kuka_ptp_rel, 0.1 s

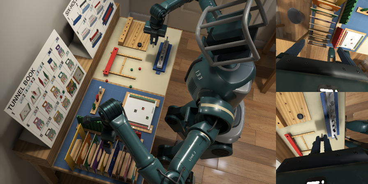R joints 95 68 -90 125 -85 92 -32, 364 -266 949, 0 1 -100, -100 1 0, 12. L joints 111 72 -83 105 -76 114 -144, 384 372 1084, -1 0 -100, 0 -100 0, 110. Torso joints 351. Base. Camera 223 770 2067, 11 -53 -84, -97 -26 4

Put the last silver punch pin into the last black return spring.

R: PTP_REL {A1 -1.07, A2 0.81, A3 -0.32, A4 3.24, A5 -1.07, A6 -0.94, A7 2.36}
R: GRIP(0.2)
L: PTP_REL {A1 -0.01, A2 -0.06, A3 -0.01, A4 -0.05, A5 -0.01, A6 0.00, A7 0.00}
